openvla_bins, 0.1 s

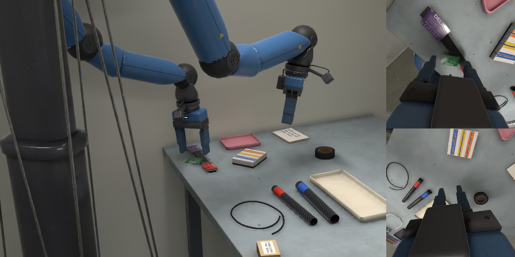R 264 -29 1756, -15 96 23, 22 -19 96, 30. L 4 60 1872, 13 94 31, 86 5 -50, 68. Camera 1539, -5 -94 -34

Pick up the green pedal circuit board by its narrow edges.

128 128 128 128 128 128 80 128 128 128 128 128 128 185
